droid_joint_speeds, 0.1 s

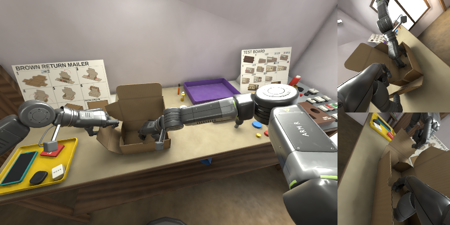R joints 93 32 -109 105 56 -38 29, 485 -27 18, 15 -6 -99, 51 86 3, 49, tips 14 19 123, 23 83 125, 6 83 125, -10 40 65, -21 39 58. L joints 68 53 -61 105 93 -56 -43, 497 147 116, 27 -10 -96, -14 98 -15, 31, tips 16 -15 107, 16 -79 108, 6 -44 74, -10 -40 66, -21 -39 60. Torso joints 250. Base. Camera 112 -18 542, 71 -18 -69, -23 -97 2

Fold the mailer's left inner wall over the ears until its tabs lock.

[0.00, 0.00, 0.00, 0.00, 0.00, 0.00, 0.00, 0.40, 0.000, 0.000, 0.000, 0.000, 0.000, 0.000, 0.000, 0.000, 0.000, 0.000, 0.000, 0.000, 0.000, 0.000, 0.000, -0.23, 0.44, 0.32, -0.14, 0.63, -0.11, -0.89, 0.67, 0.000, 0.000, 0.000, 0.000, 0.000, 0.000, 0.000, 0.000, 0.000, 0.000, 0.000, 0.000, 0.000, 0.000, 0.000, 0.000, 0.000, 0.000, 0.00]
